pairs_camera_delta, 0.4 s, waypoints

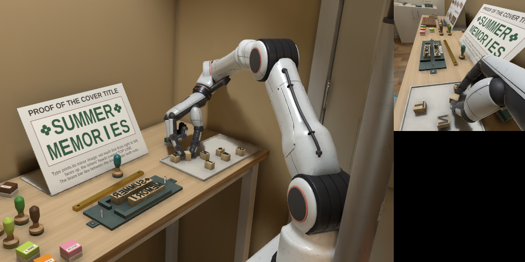R -33 62 1290, 9 99 -10, -93 5 -37, 3, tips 21 48 176, 23 83 177, 9 63 99, -14 57 88, -30 57 79. Base. Camera 571, 5 -93 -37

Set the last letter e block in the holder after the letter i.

position x=+6 y=-16 z=-1 rotation rx=+4.3 ry=+0.8 rz=+2.0 grip=-3 thumb thumb_x=+1 thumb_y=+7 thumb_z=-2 index index_x=+1 index_y=-7 index_z=-2 middle middle_x=+0 middle_y=+0 middle_z=-6 ring ring_x=+0 ring_y=+1 ring_z=-6 little little_x=+0 little_y=+1 little_z=-5 | base forward=+0 left=+0 turn_left=+0.0
